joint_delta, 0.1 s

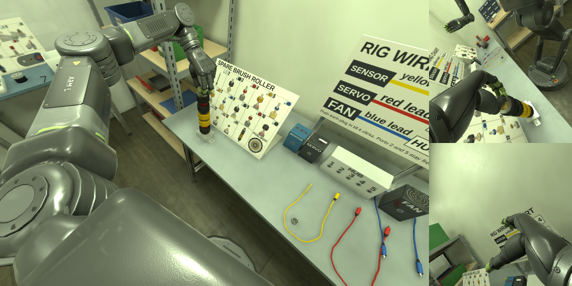R joints 153 25 145 128 112 96 85, 409 -298 438, 46 89 0, 82 -42 39, 96, tips 15 -12 123, 21 106 124, 4 106 125, -13 107 122, -28 104 102. L joints 100 51 -101 57 136 -99 -99, 479 353 266, -2 -5 -100, 32 95 -5, 1, tips 24 -47 118, 23 -63 124, 6 -62 123, -10 -41 60, -21 -39 54. Torso joints 386. Base. Head 31 52. Camera 54 39 622, 53 32 -78, 52 -85 0

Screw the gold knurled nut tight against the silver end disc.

R499499502499502498500500t500500500 L501506501504497515512549t489538506i501487501m500485503r500500503l500500505 B500500500 E501500
